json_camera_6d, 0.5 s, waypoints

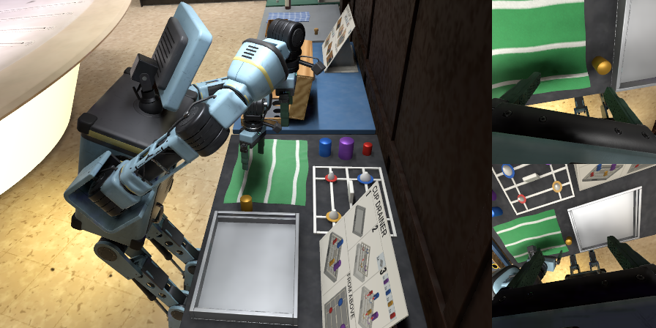R 112 -146 1088, 7 80 60, -17 60 -78, 110. L 26 -21 1413, 2 84 54, -47 48 -74, 110. Base. Camera 999, -7 -80 -60
{"right": {"position": [0.112, -0.146, 1.088], "rotation": [0.983, 0.044, -0.179, -0.169, 0.603, -0.780], "gripper": 0.110}, "left": {"position": [0.026, -0.021, 1.413], "rotation": [0.881, 0.246, -0.405, -0.473, 0.484, -0.736], "gripper": 0.110}, "base": [0.000, 0.000, 0.000]}

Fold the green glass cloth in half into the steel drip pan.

{"right": {"position": [0.112, -0.146, 1.088], "rotation": [0.983, 0.044, -0.180, -0.169, 0.603, -0.780], "gripper": 0.110}, "left": {"position": [0.015, -0.002, 1.408], "rotation": [0.842, 0.265, -0.470, -0.533, 0.535, -0.656], "gripper": 0.110}, "base": [0.000, 0.000, 0.000]}
